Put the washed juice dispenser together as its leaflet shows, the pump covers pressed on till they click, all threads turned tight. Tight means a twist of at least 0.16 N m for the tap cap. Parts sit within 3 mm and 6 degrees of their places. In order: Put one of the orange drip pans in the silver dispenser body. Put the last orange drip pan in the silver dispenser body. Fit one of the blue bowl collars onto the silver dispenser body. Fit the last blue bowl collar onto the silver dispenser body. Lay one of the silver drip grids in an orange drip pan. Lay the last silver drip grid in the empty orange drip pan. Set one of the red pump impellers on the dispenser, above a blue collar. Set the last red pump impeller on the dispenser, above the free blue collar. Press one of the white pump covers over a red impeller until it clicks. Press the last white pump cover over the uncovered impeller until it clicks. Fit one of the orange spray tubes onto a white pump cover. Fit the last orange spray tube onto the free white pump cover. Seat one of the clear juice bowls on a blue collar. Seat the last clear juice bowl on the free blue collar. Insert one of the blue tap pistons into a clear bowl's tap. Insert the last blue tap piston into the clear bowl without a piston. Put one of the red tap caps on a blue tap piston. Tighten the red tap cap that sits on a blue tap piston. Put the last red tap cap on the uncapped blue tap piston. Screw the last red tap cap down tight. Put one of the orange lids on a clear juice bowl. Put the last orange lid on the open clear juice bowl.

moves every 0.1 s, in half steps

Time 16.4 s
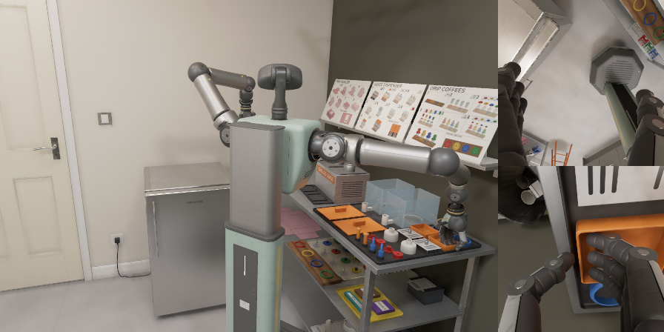C515 R717673576515599505471500596013t500484645i523515646m500515646r477515646e660570524 L499591723499600500582500443126t500576645i523426647m500426647r477426647e443505671

Rt500504500i500496500m500496500r500496500
Rt500504500i500496500m500495500r500495500
Rt500504500i500496500
Rt500505500i500496500m500495500r500495500
Ri500495500m500495500r500495500
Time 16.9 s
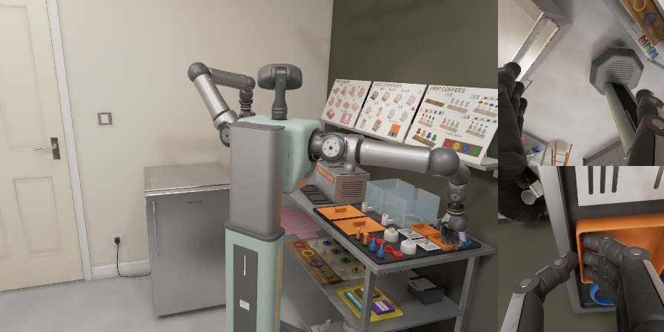C515 R717673576515599505471500596002t500489645i523509646m500509647r477509647e660570524 L499591723499600500582500443126t500576645i523426647m500426647r477426647e443505671

Rt500502500i500495500
Rt500509496i500496498m500496498r500496498
Rt500520489i500491495m500491495r500491495
Rt500528482i500487492m500487492r500487492
Rt500527483i500488494
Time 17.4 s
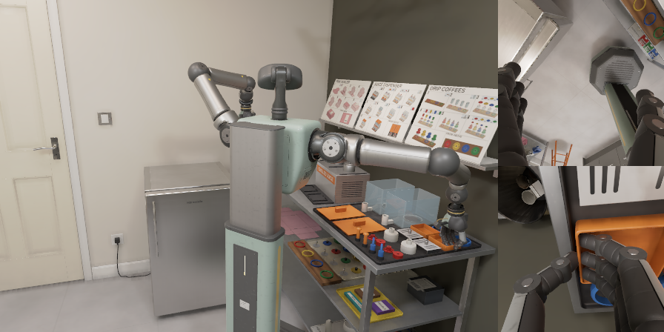C515 R717673576515599504471500596000t500490644i523506646m500506646r477506646e660570524 L499591723499600500582500443126t500576645i523426647m500426647r477426647e443505671

R497496500500500500500t500527483i500488494m500487494r500487494
R496484501
R496468501t500526484e502464503 Le502500503
R496454501e500448503
R492448499e499434508
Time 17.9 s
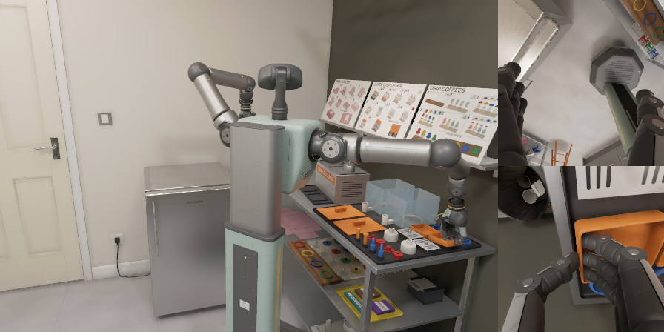C515 R717666576515599504471500596000t500492643i523506646m500506646r477507646e661563524 L499591723499600500582500443126t500576645i523426647m500426647r477426647e442505671

R477436493e490414503
R460422491e476400496
R448412493e466404489
R442410498
R440410512
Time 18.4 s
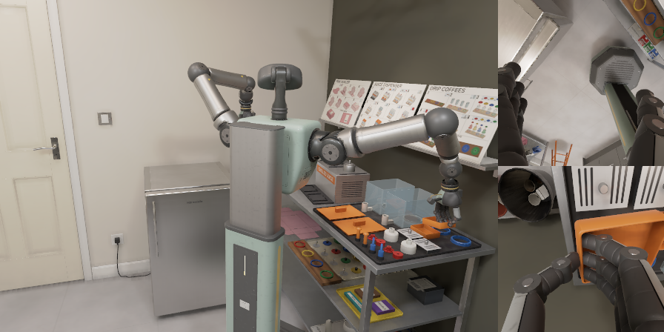C515 R706644575516599504472500596000t500492643i523506646m500506646r477507646e653539523 L499591723499600500582500443126t500576645i523426647m500426647r477426647e442505671

R441416522
R441422534t500525485i500487494m500485493r500485493
R439424546
R438432554
R439438558e497472522
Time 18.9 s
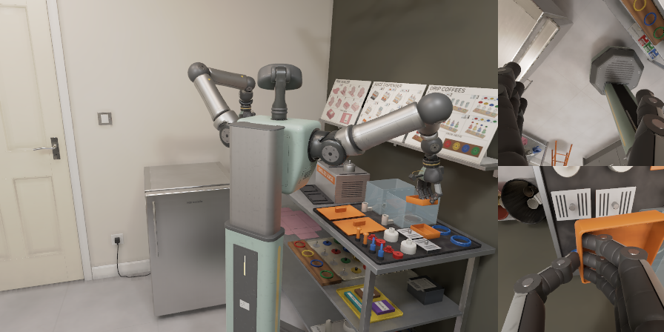C515 R691626585516599505472500596000t500492643i523506646m500506646r477506646e646527522 L499591723499600500582500443126t500576645i523426647m500426647r477426647e443505671

R444446558
R451454554
R463466540
R474476526
R487488510
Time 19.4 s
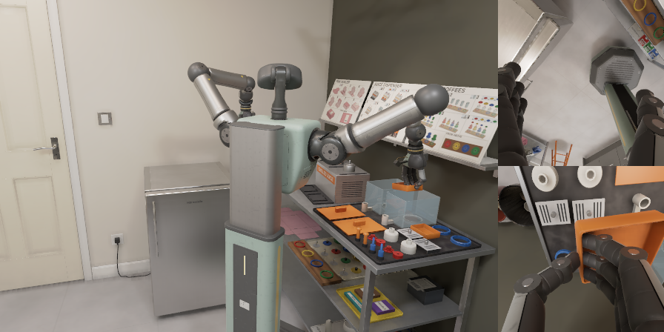C515 R680615598516599504472500596000t500492643i523506646m500506646r477506646e646521528 L499591723499600500582500443126t500576645i523426647m500426647r477426647e443505671

hold
R499498498
hold
hold
hold
B501502503
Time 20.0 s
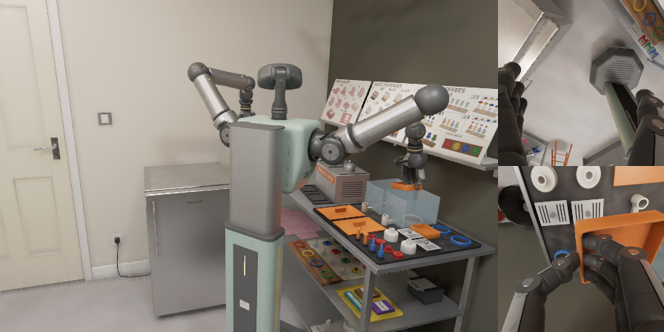C515 R679615598515599505472500596000t500492643i523506646m500506646r477506646e646521528 L499591723500600500582500443126t500576645i523426647m500426647r477426647e442505671

B506507511
B512514523
B517522535
R495496509497500500500 B522529546
B527536556
